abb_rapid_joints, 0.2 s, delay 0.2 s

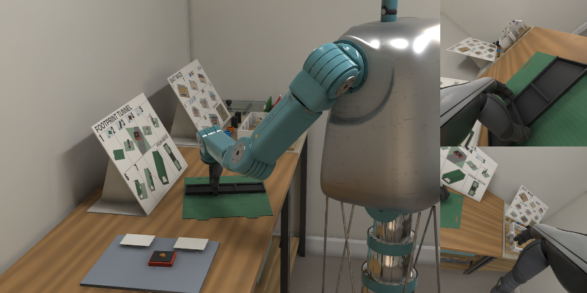R joints 24 43 -3 129 40 -100 28, 441 -316 252, 0 0 -100, 100 0 0, 96, tips 15 -12 123, 21 106 124, 4 106 125. L joints 39 11 -36 65 40 -53 -23, 563 86 18, 4 1 -100, -71 71 -2, 63, tips 15 -8 124, 21 -86 126, 4 -86 126. Torso joints 372. Base. Camera -674 1331 733, 66 -68 -32, -72 -69 -3
T_ROB_R: MoveAbsJ [24.1,43.1,-3.3,128.8,40.0,-100.0,27.9], vmax, fine, tool0;
T_ROB_R: g_MoveTo 96.0;
T_ROB_R: Set_thumb [15.0,-12.0,123.1];
T_ROB_R: Set_index [21.2,105.6,124.3];
T_ROB_R: Set_middle [4.0,106.3,125.3];
T_ROB_L: MoveAbsJ [39.1,10.7,-35.9,65.0,39.6,-53.3,-23.4], vmax, fine, tool0;
T_ROB_L: g_MoveTo 63.2;
T_ROB_L: Set_thumb [15.4,-7.8,124.3];
T_ROB_L: Set_index [21.1,-86.0,125.7];
T_ROB_L: Set_middle [3.9,-86.1,125.5];
Set_torso [372.3];
Set_base [0.0,0.0,0.0];

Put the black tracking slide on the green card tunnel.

T_ROB_L: MoveAbsJ [39.2,10.7,-35.9,64.9,39.6,-53.3,-23.4], vmax, fine, tool0;
T_ROB_L: g_MoveTo 68.5;
T_ROB_L: Set_thumb [15.3,-4.8,124.3];
T_ROB_L: Set_index [21.1,-89.1,125.7];
T_ROB_L: Set_middle [3.9,-89.5,125.6];
Set_base [-0.2,0.1,0.0];
